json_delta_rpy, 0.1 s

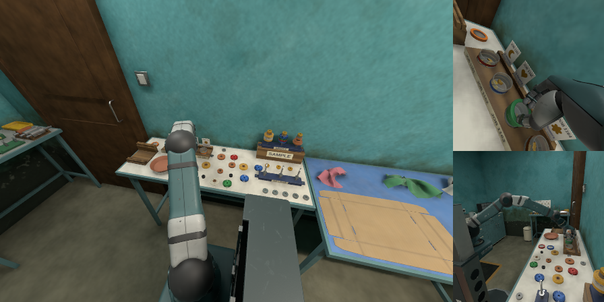R 346 -678 869, 0 -4 -100, 39 -92 4, 24, tips 15 27 125, 21 66 125, 4 66 126. Base. Head -79 39. Camera -44 89 1497, 14 -76 -63, -98 -19 0

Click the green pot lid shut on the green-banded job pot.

{"arm": {"position": {"x": 0.4, "y": -0.4, "z": -1.9}, "rotation": {"roll": 0.2, "pitch": -0.3, "yaw": -0.2}}}
